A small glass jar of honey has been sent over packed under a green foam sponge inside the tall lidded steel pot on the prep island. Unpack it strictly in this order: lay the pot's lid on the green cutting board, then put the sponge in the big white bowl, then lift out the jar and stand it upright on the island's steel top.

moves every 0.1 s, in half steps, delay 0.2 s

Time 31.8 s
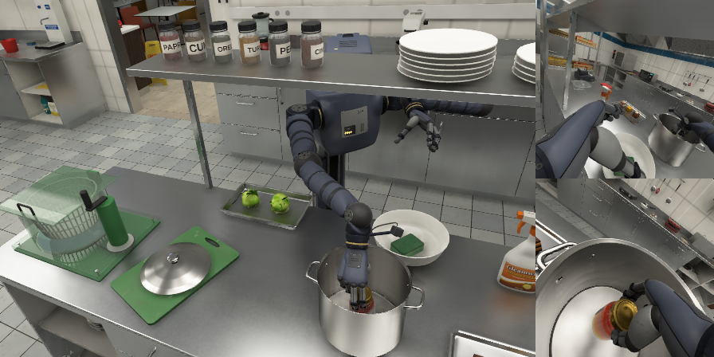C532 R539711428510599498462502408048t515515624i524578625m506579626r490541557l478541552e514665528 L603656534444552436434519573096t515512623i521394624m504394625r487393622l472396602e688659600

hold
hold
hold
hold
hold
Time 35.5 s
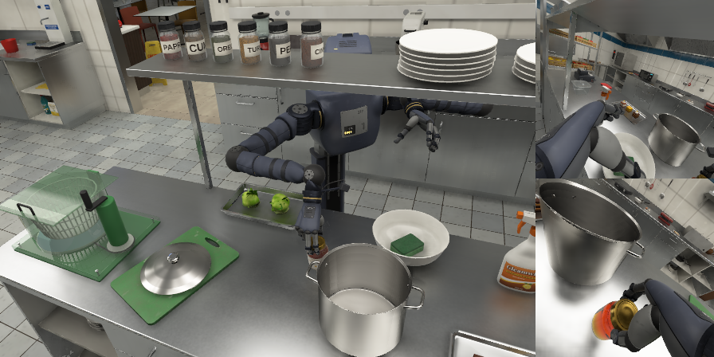C532 R515715482510599498462502407048t516515624i524578625m506579625r490543556l478542551e454670555 L602656534444552436434519573096t515512623i521394624m504394625r487393622l472396602e688659600

hold
R499500502
hold
R500502500t501520497i498491499m500489498
Rt500507499i499497499m500496499
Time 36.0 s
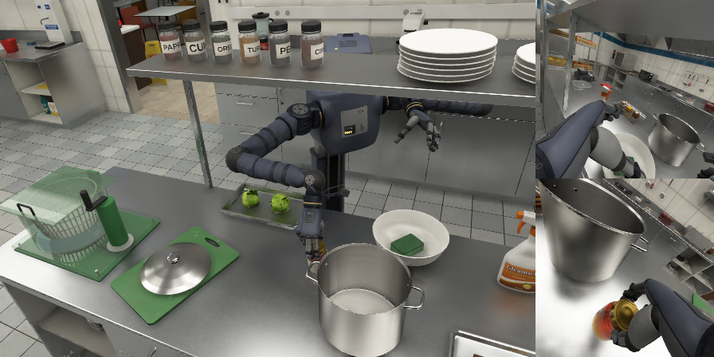C532 R515717482510599497462501407048t516515624i524577625m506579625r490543556l478542551e454670555 L603656534444552436434519573096t515512623i521394624m504394625r487393622l472396602e688659600

Rt500499500i500501500m500501500
R497502501t500498500i500502500m500502500
Rt500497500i500503500m500504500
Rt500497500i500504500m500504500
Rt500489500i500511500m500511500r500498504l500499504
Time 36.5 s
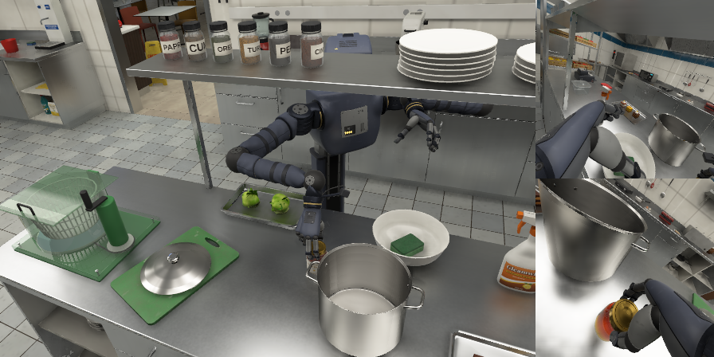C532 R515718482510599498462502408053t516512625i524580625m506581625r490543556l478542551e454670555 L603656534444552436434519573096t515512623i521394624m504394625r487393622l472396602e688659600

Rt500491500m500508500r500499504l500499503
Rr500498506l501498505
Rr500500504l501500503
R500496500r500500503l500501503
R500474500t499500500r500500502l500500502
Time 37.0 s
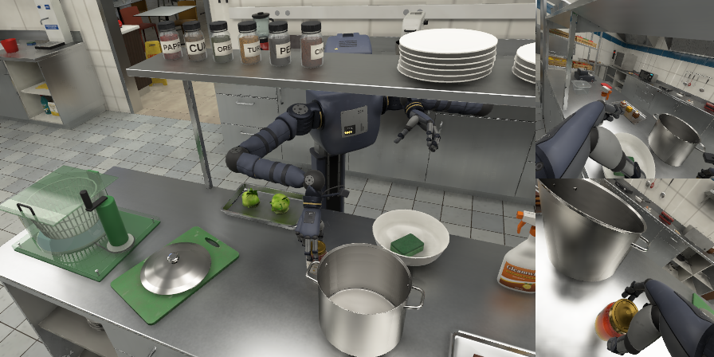C532 R515718482510599498462502408074t516502625i524591625m506591625r490541561l478540555e454670555 L603656534444552436434519573096t515512623i521394624m504394625r487393622l472396602e688659600

R501448503r500500502l500500502
R499422508498500493500t500501500r500500502
R498406516495500485500l501500501
R494408528489500477500r500499501
R493422536486500469500r500499501l500499501
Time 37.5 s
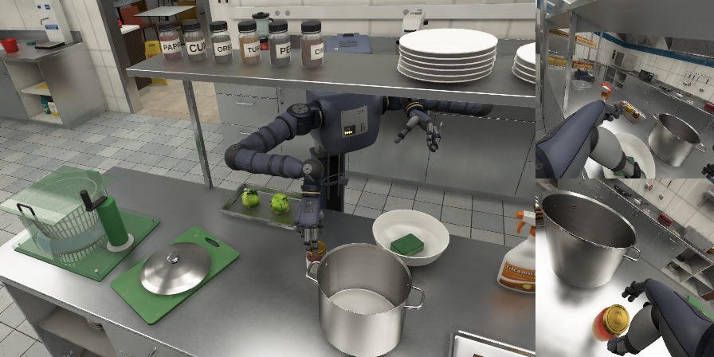C532 R515705483514599496462502408074t515502624i524591625m506591625r490541565l478540558e453668555 L603656534444552436434519573096t515512623i521394624m504394625r487393622l472396602e688659600

R495430538485500465500l500499501
R495434538485500465500
R495436537485500465500
R496440535486500467500
R497452526488500474500
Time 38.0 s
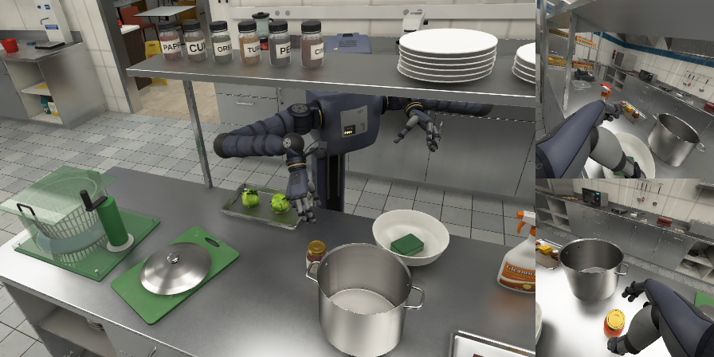C532 R515684492542589483462500407073t515502624i524591625m506591625r490540566l479539560e443663569 L602656534444552436434519573096t515512623i521394624m504394625r487393622l472396602e688659600

R498466518492500482500
R498484510497500490500
R499496502
hold
hold
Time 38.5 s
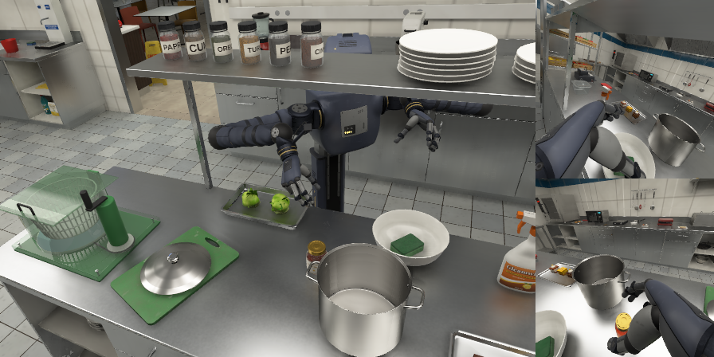C532 R515674497557579476462500408073t515502624i524591625m506591625r490540566l479539560e437660581 L603656534444552436434519573096t515512623i521394624m504394625r487393622l472396602e688659600

hold
hold
hold
R501500498
hold
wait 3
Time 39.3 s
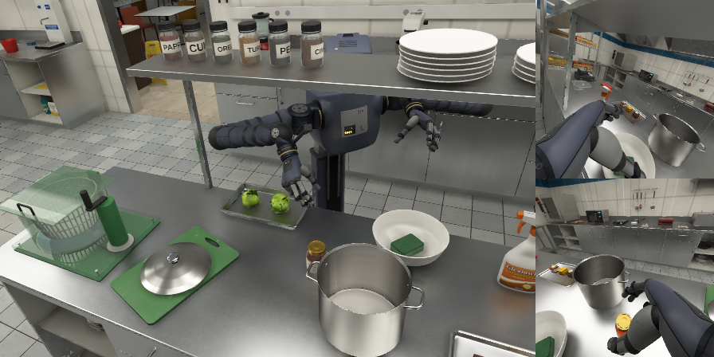C532 R515674497557579477462500408073t515502624i524591625m506591625r490540566l479539560e437660581 L603656534444552436434519573096t515512623i521394624m504394625r487393622l472396602e688659600

hold
hold
hold
hold
hold
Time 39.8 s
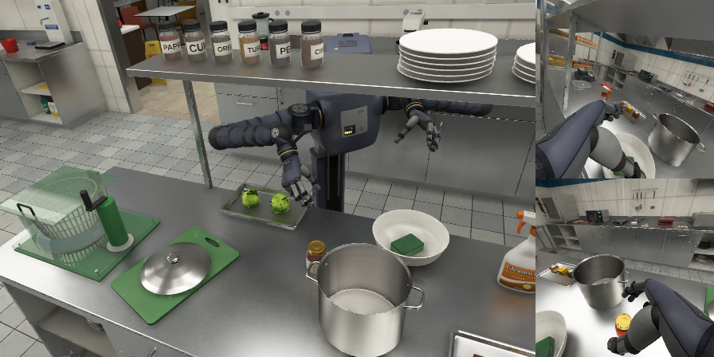C532 R515674497557579477462500408073t515502624i524591625m506591625r490540566l479539560e437660581 L602656534444552436434519573096t515512623i521394624m504394625r487393622l472396602e688659600

hold
hold
hold
hold
hold
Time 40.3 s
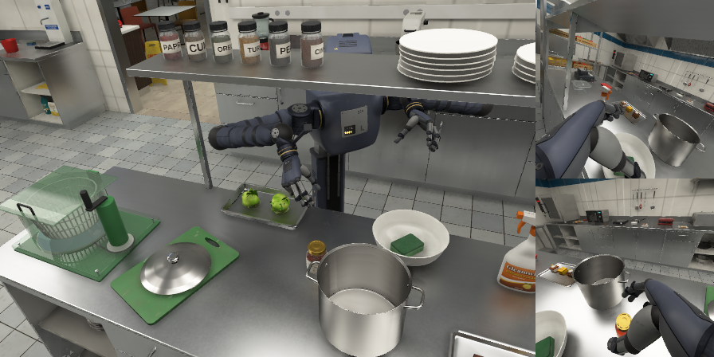C532 R515674497557579477462500408073t515502624i524591625m506591625r490540566l479539560e437660581 L603656534444552436434519573096t515512623i521394624m504394625r487393622l472396602e688659600

done
